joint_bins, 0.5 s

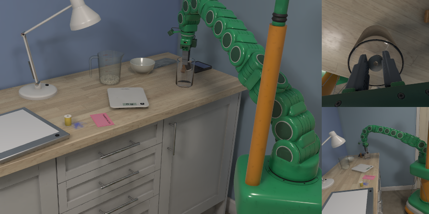R joints -48 20 9 3 -9 35 128, 707 432 123, 0 0 -100, 99 -15 0, 27. Camera -1338 377 793, 91 7 -41, 10 -99 5

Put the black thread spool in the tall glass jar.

128 127 131 138 125 116 130 56
